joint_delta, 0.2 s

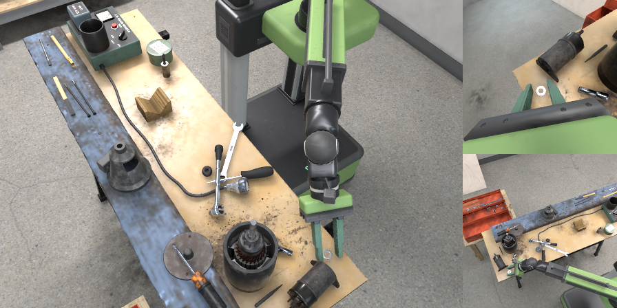R joints 42 89 16 -53 154, 659 -465 17, 60 -24 -76, -37 -93 0, 36. Torso joints 512. Camera 842 -859 916, -49 32 -81, 54 84 0

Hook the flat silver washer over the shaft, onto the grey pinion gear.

R500500500500500466
